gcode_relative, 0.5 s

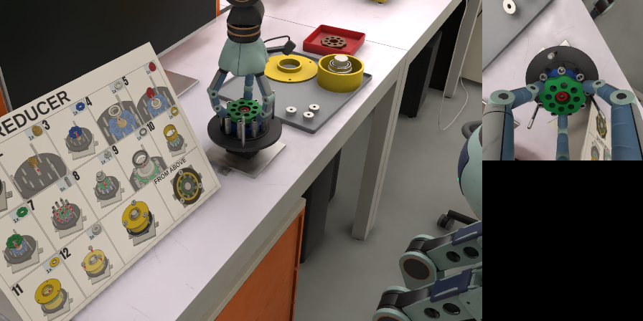R 457 181 114, 0 0 -100, -34 94 0, 66, tips 0 -40 147, 37 21 146, -36 21 146. Base. Camera -3 918 657, 42 -67 -61, -85 -53 0

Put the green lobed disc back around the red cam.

G91 G1 X-0.2 Y-0.1 Z-4.0 A0.0 B0.0 C0.0 S51.6
M100 (index) 0.1 -1.1 -0.1
M100 (middle) -0.8 -1.2 0.6
